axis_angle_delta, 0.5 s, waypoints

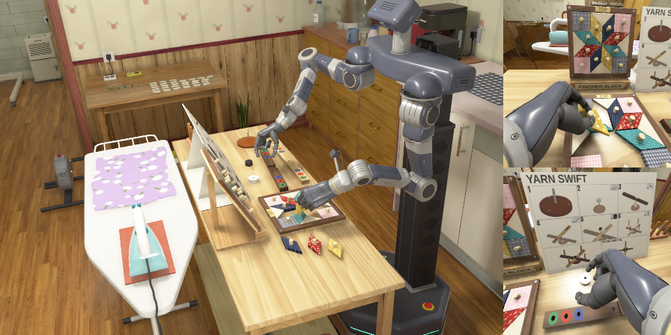R 491 -209 122, 28 50 -82, 87 -50 0, 31, tips 15 15 124, 15 78 125, 6 43 74, -10 40 66, -22 39 59. L 465 132 83, 22 -60 -77, -97 -23 -10, 2, tips 15 -33 124, 16 -56 125, 6 -45 62, -10 -43 56, -22 -42 51. Base. Camera 1001 1509 1010, -22 -86 -47, -96 29 -7

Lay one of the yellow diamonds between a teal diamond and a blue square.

right position: 0.0 0.0 0.0; gripper: 3.1; thumb: 0.0 0.0 0.0; middle: 0.0 0.0 -0.1; ring: 0.0 0.0 -0.1; little: 0.0 0.0 -0.1
left position: -5.8 -8.0 -1.2; rotation: 0.07 0.00 -1.00 18.0; gripper: 0.0; thumb: 0.1 -1.3 -0.4; index: 0.2 1.3 -0.5; middle: 0.0 0.0 0.0; ring: 0.0 0.0 0.0; little: 0.0 0.0 0.0
